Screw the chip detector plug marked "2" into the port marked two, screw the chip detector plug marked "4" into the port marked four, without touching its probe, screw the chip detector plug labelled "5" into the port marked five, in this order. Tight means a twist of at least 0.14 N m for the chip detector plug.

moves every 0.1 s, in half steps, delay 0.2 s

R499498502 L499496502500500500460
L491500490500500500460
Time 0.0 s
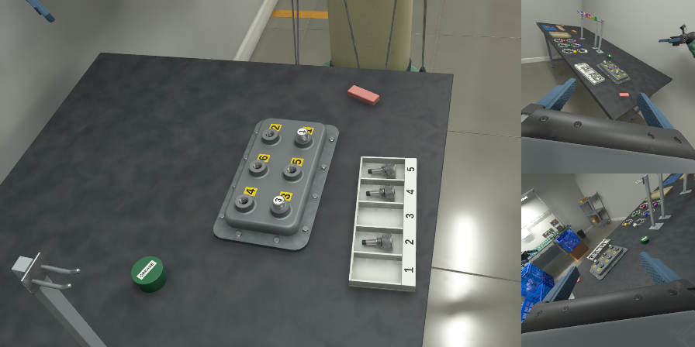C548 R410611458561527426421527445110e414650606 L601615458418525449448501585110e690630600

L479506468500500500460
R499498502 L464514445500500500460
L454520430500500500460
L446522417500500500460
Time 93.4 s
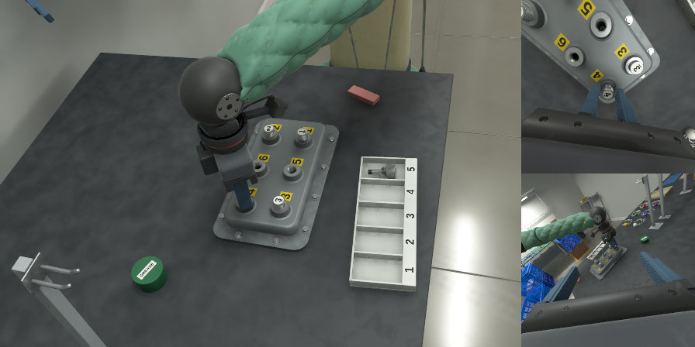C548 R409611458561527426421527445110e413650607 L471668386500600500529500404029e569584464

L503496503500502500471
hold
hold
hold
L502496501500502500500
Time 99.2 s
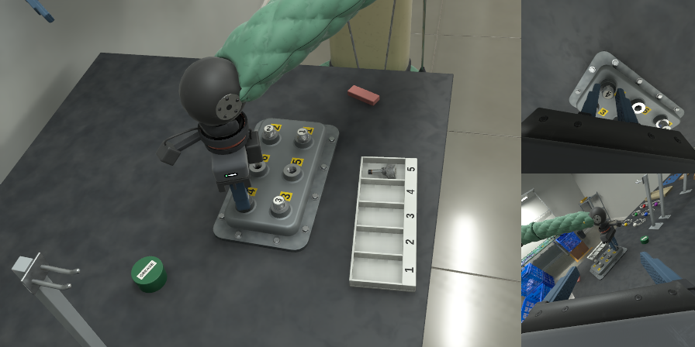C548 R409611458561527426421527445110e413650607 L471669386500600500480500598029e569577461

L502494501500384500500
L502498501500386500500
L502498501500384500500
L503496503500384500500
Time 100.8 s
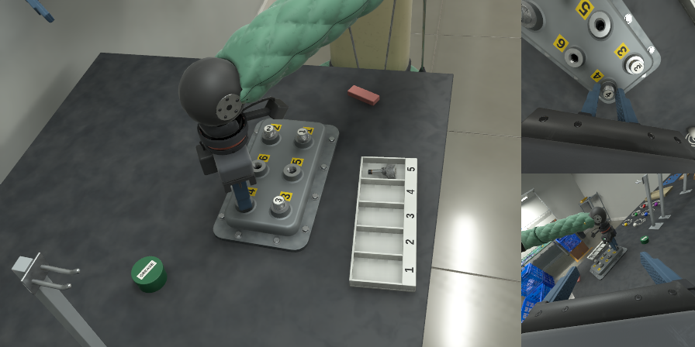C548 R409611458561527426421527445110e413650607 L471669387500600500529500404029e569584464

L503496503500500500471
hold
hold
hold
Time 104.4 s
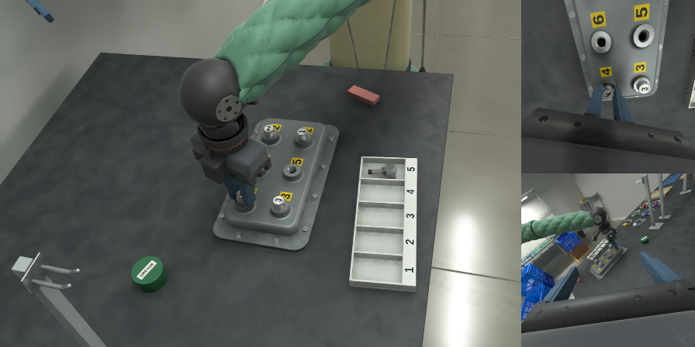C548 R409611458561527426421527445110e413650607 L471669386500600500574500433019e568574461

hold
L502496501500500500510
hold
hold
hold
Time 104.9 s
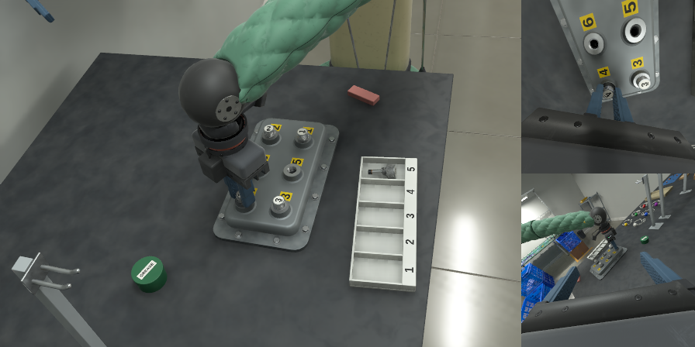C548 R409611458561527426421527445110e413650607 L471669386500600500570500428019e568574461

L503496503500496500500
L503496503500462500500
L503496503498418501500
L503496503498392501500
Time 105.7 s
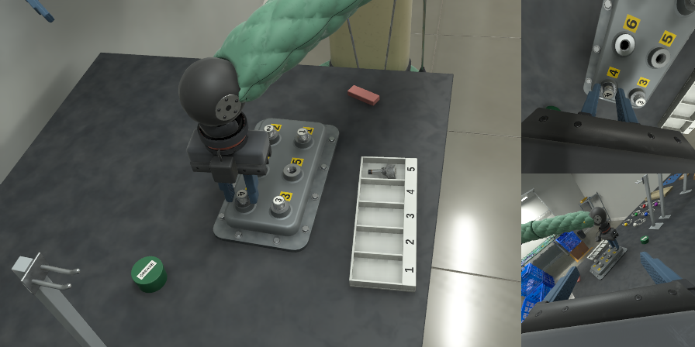C548 R409611458561527426421527445110e413650607 L471669386500600500600500490029e568575461

L502496501500384500500
L504496501500384500500
L503498503498386501500
L503496503498384501500e473522514
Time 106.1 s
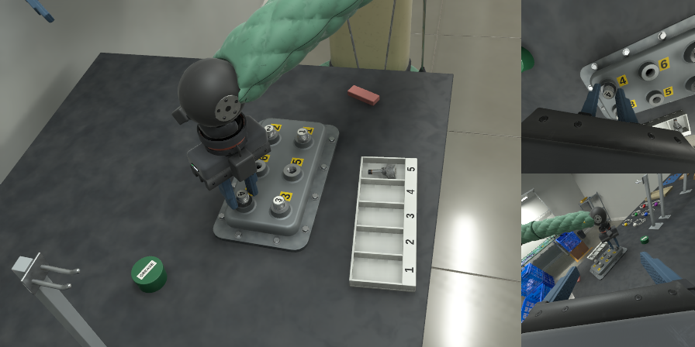C548 R409611458561527426421527445110e413650607 L471669386500600500574500567029e568575461

L503496503500384500500
L505498503500382500500
L502496501498386501500
L502496501498386501500
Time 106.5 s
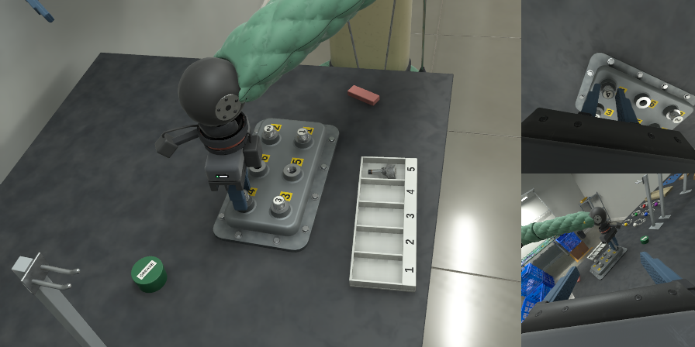C548 R409611458561527426421527445110e413650607 L471669387500600500500500600029e568578462

L502496501500386500500
L502496501500384500500
L503496503500384500500
L503496503500386500500
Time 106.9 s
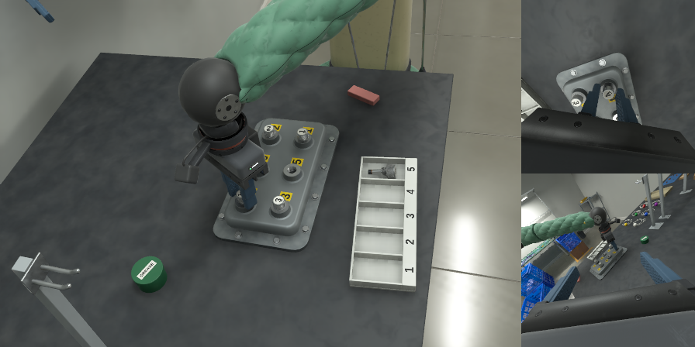C548 R409611458561527426421527445110e413650607 L471669386500600500427500568029e568579462

L503496503500384500500
L502496501498384501500
L502496501498384501500
L502496501500386500500
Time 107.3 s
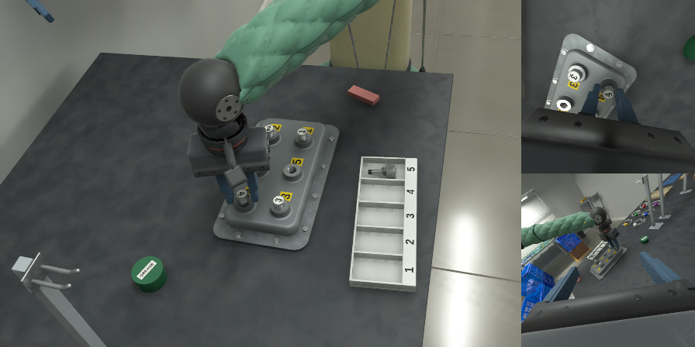C548 R409611458561527426421527445110e413650607 L471669387500600500400500491029e568580463

L503496503500386500500
L503496503500384500500
L502496501500386500500
L502498501500386500500
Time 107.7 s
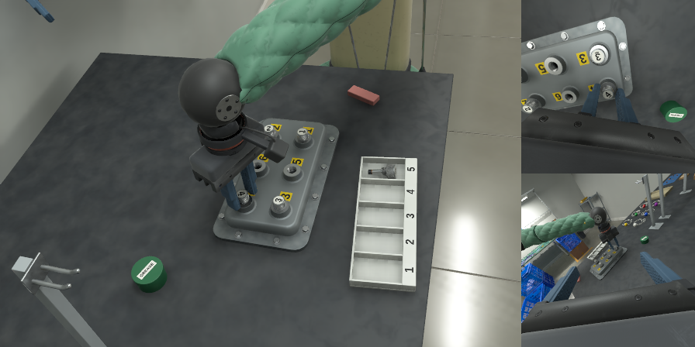C548 R409611458561527426421527445110e413650607 L471669386500600500440500420029e569582463

L503498503500388500500
L503496503500422500500
L502496501500468500500
hold
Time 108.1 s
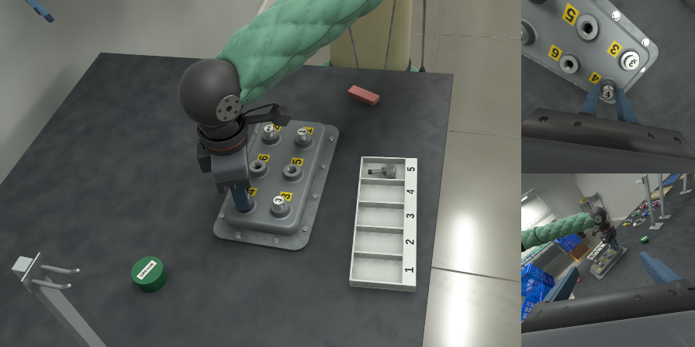C548 R409611458561527426421527445110e413650607 L471669387500600500519500402029e568584464

hold
L503496503500500500471
hold
hold
hold
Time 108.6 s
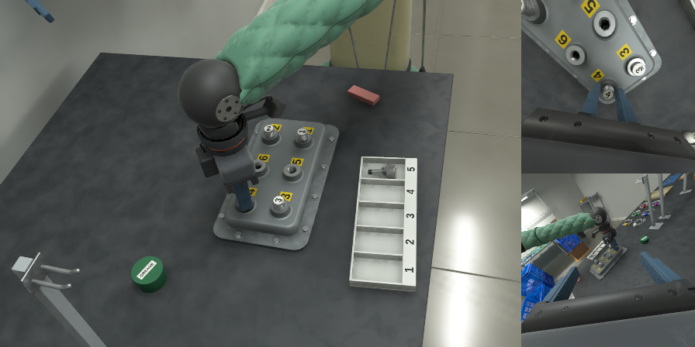C548 R409611458561527426421527445110e413650607 L471669387500600501533500405029e568584464

L502496501498504501500
L502496501501538502500
L502496501501582502500
L502496501500608500500
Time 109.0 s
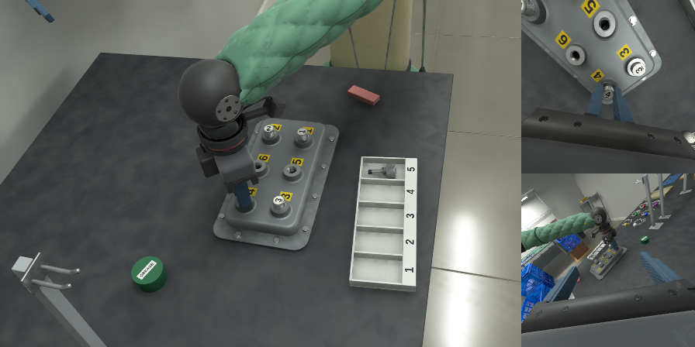C548 R409611458561527426421527445110e413650607 L471669387501600500532500405019e568584464

L502496501500614500500
L502496501498616501500
L502496501498614501500
L502496501500612500500
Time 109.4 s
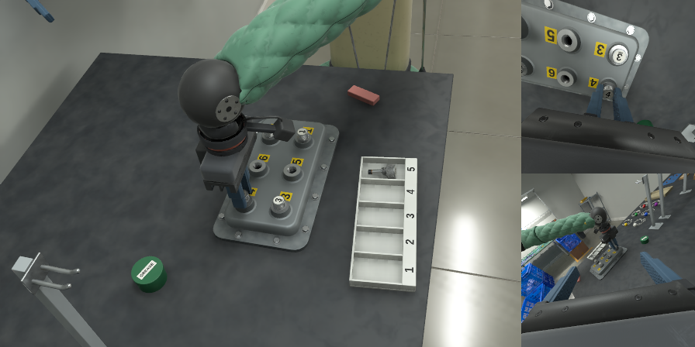C548 R409611458561527426421527445110e413650607 L471669387500600501464501407019e568582463

L502496501500616500500
L502496501501616502500
L502496501501612502500
L502496501500590500500
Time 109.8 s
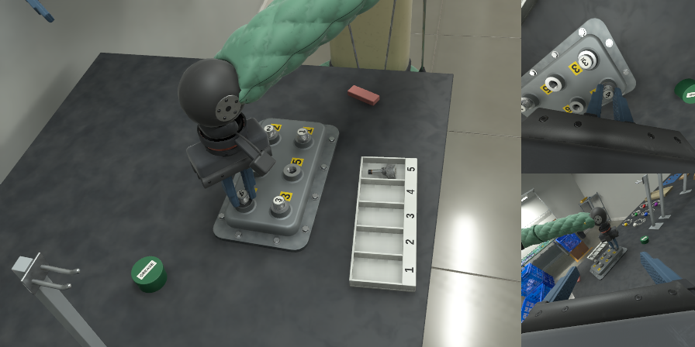C548 R409611458561527426421527445110e413650607 L471669387501600500407501464019e568581463

L502496501500562500500
L502496501500544500500
L502496501500538500500
L502496501500536500500
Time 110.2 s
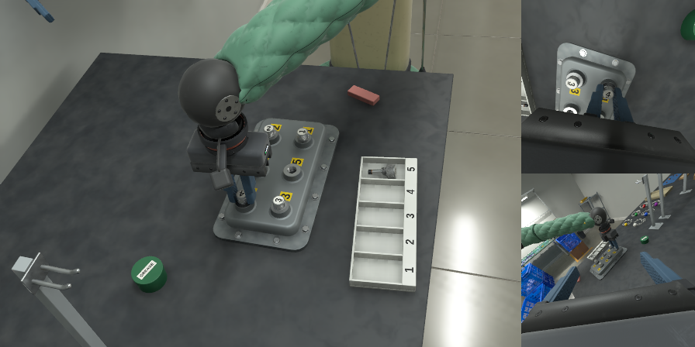C548 R409611458561527426421527445110e413650607 L471669387500600500404500527019e568579462

L502496501500538500500
L502496501501560502500
L502496501501588502500
L502496501500608500500
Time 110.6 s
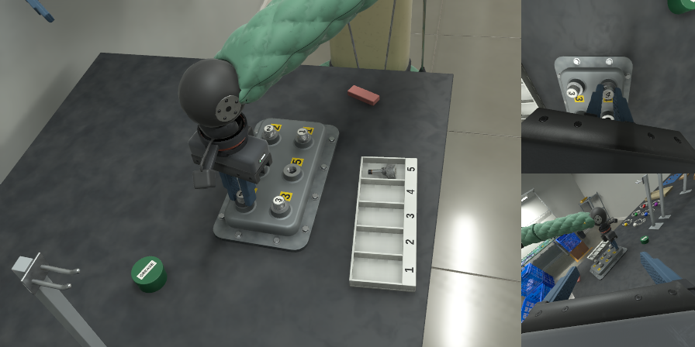C548 R409611458561527426421527445110e413650607 L471669387501600500415500553019e568579462

L502496501500616500500
L501496502501616502500
L502496501501616502500
L502496501500616500500
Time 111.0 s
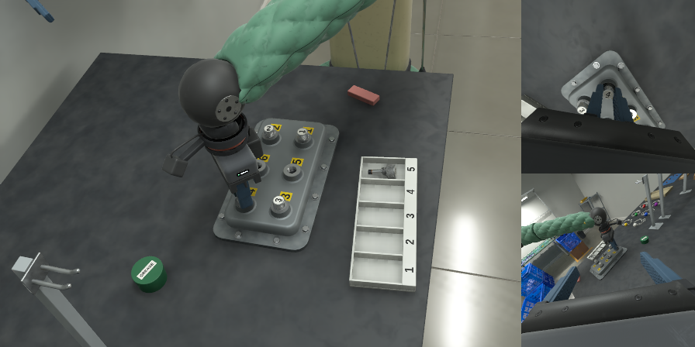C548 R409611458561527426421527445110e413650607 L471669387500600500471500596019e568578462

L502496501500612500500
L501496502501612502500
L502496501500616500500
L502496501500618500500
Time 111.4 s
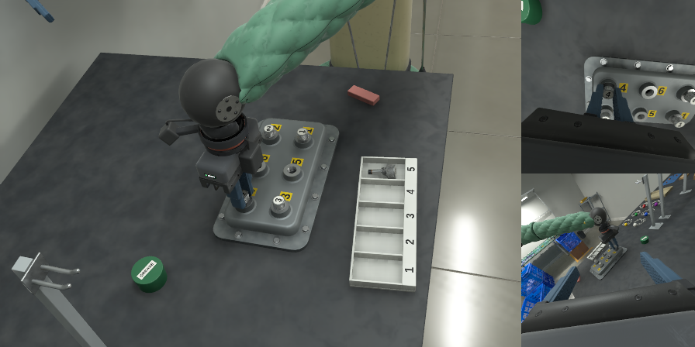C548 R409611458561527426421527445110e413650607 L471669387500600500551500586019e568576461

L502496501500616500500
L502496501500616500500
L502496501500614500500
L502496501500614500500
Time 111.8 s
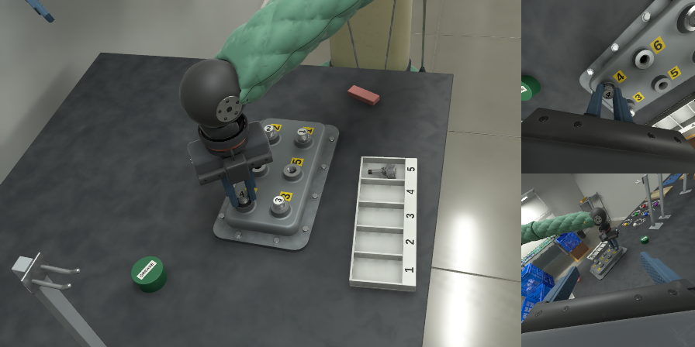C548 R409611458561527426421527445110e413650607 L471669386500600500598500519019e568575461

L502496501500612500500
L502496501500582500500
L502496501500538500500
hold
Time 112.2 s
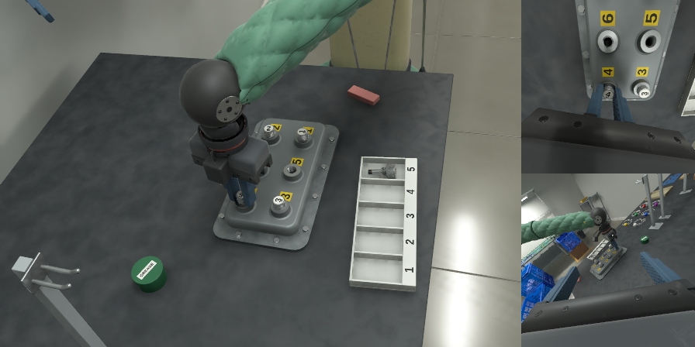C548 R409611458561527426421527445110e413650607 L471669386500600500581500441019e568575461

hold
L502496501500500500510
hold
hold
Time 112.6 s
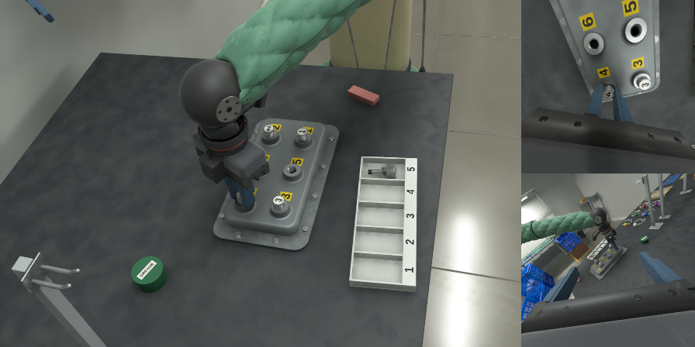C548 R409611458561527426421527445110e413650607 L471669387500600500570500428019e568574461

hold
L503496503500498500500
L503494503500466500500
L503494503500422500500
L502496501500394500500
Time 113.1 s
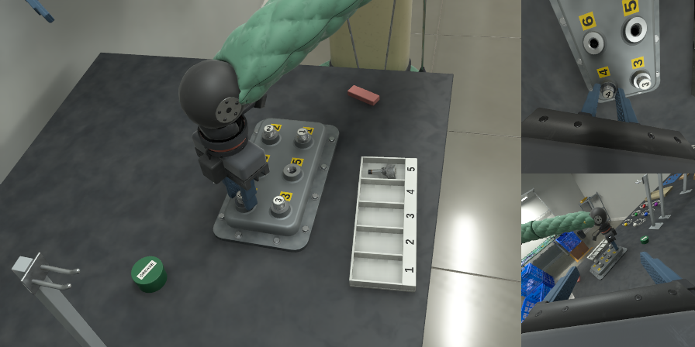C548 R409611458561527426421527445110e413650607 L471669386500600500570500429029e568574461

L502498501500386500500
L502498501500386500500
L503496503500386500500
L503496503498386501500
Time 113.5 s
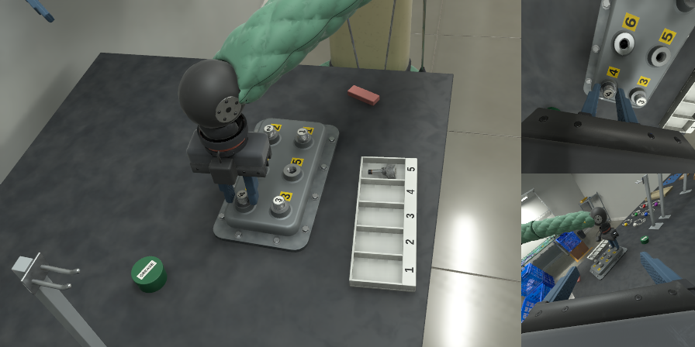C548 R409611458561527426421527445110e413650607 L471669386500600500599500488029e567575461

L505496503498384501500
L503496503500384500500
L502496501500384500500
L502498501500386500500
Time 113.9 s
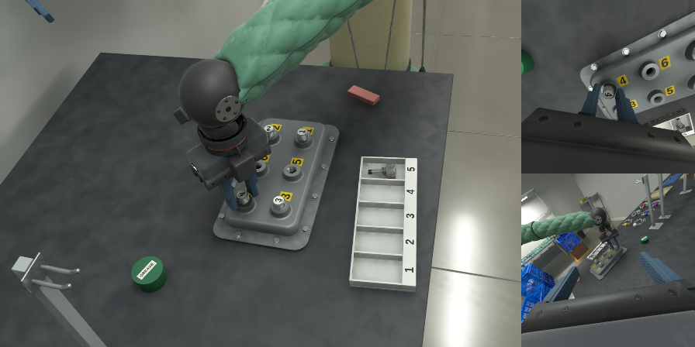C548 R409611458561527426421527445110e413650607 L471669386500600500576500565029e568576461

L503498503500386500500
L503496503500386500500
L502494501498386501500e473520514
L504496501498388501500
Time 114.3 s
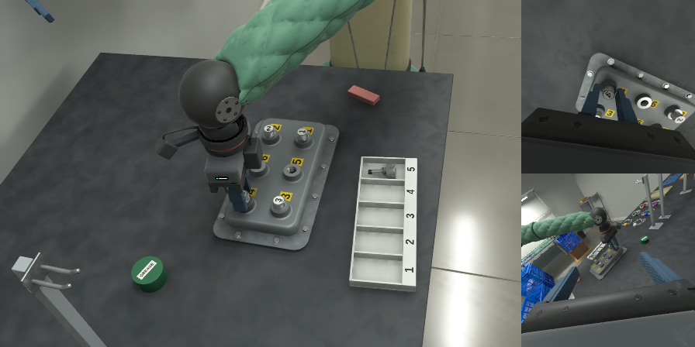C548 R409611458561527426421527445110e413650607 L471669386500600500502500600029e568577461

L503498503500386500500
L502496501500384500500
L503496503500384500500
L503496503500386500500
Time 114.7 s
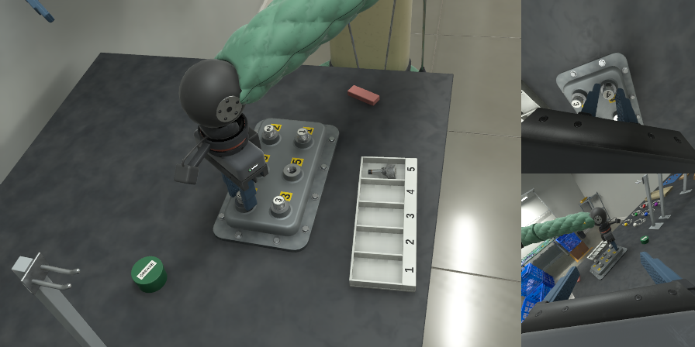C548 R409611458561527426421527445110e413650607 L471669386500600500428500569029e568579462

L502496501500384500500
L502496501500384500500
L503496503500386500500
L503496503500386500500
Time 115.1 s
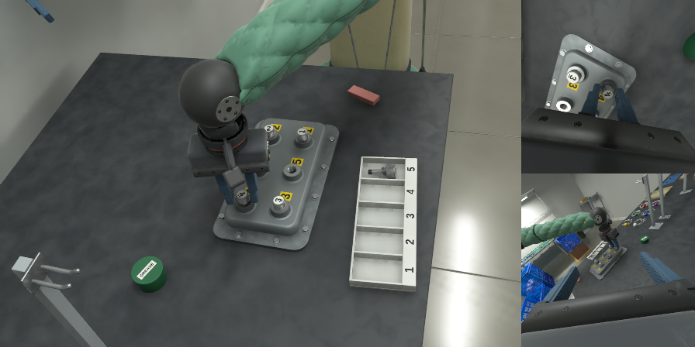C548 R409611458561527426421527445110e413650607 L471669386500600500400500493029e568580463

L502496501500384500500
L502496501499386498500
L503496503500384500500
L503498503500384500500
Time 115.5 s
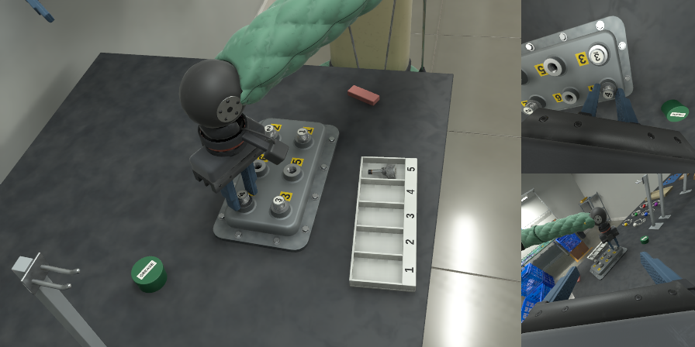C548 R409611458561527426421527445110e413650607 L471669386500600500438500421029e568582463

L504498501500388500500
L501496502500418500500
L502496501500462500500
hold
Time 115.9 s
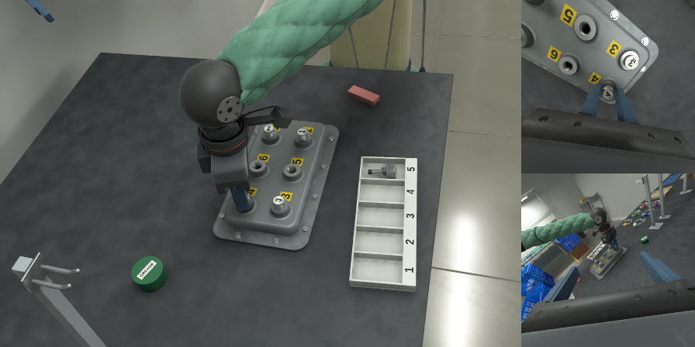C548 R409611458561527426421527445110e413650607 L471669386500600500516500401029e568584464

hold
L503494503498500501471
hold
L502496501
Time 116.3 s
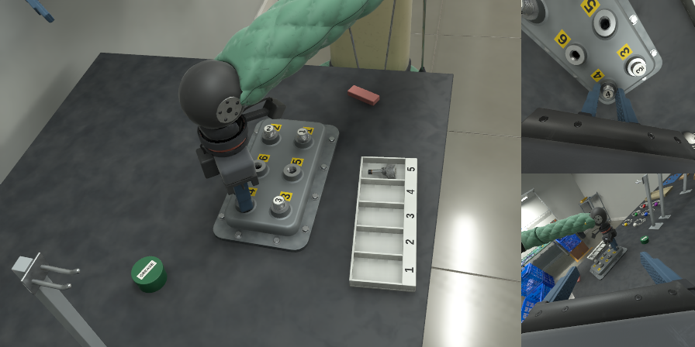C548 R409611458561527426421527445110e413650607 L471669386500600501533501405029e568584464

hold
L502496501500514500500
L502496501500556500500
L502496501500596500500
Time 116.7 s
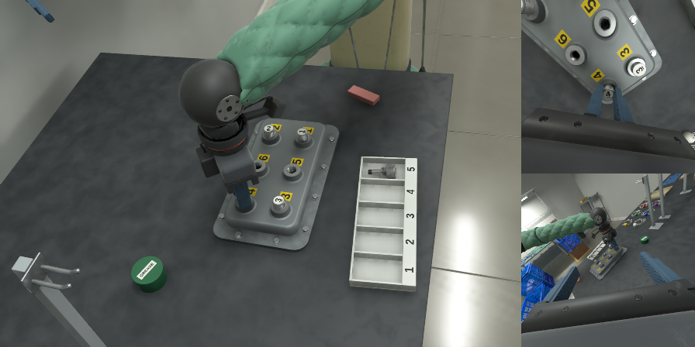C548 R409611458561527426421527445110e413650607 L471669387500600500533500406019e569584464

L502496501500614500500
L502496501500616500500
L502496501500616500500
L502496501500614500500
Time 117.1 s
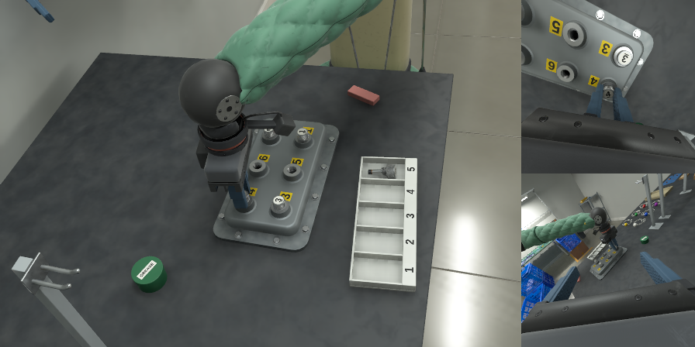C548 R409611458561527426421527445110e413650607 L471669387500600500476500403019e568583463

L502496501500612500500
L502496501500616500500
L502496501500616500500
L502496499500618500500
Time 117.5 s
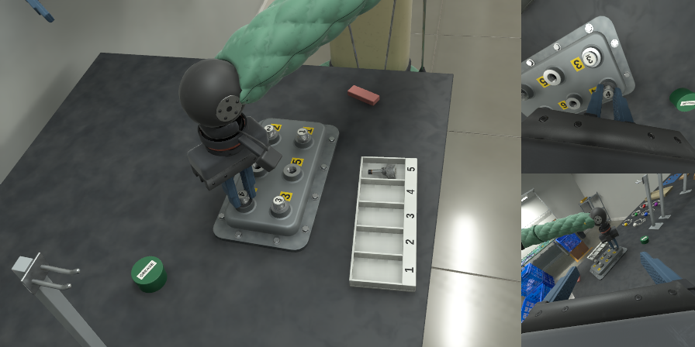C548 R409611458561527426421527445110e413650607 L471669387500600500412500452019e568581463

L502496499500614500500
L502496499500606500500
L502496499500578500500
L502496499498552501500
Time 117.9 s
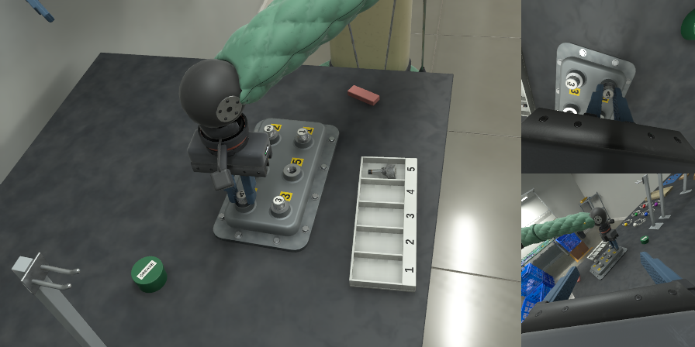C548 R409611458561527426421527445110e413650607 L471669387500600500406500533019e568579462

L502496499498540501500
L502496499498538501500
L500496500498538501500
L500496500500544500500
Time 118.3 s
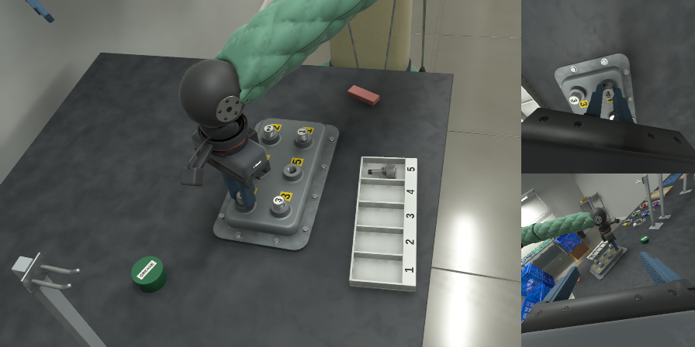C548 R409611458561527426421527445110e413650607 L471669387500600500429500571019e568578462

L500496500501572502500
L500496500499598502500
L502496501499614502500
L502496501501616502500
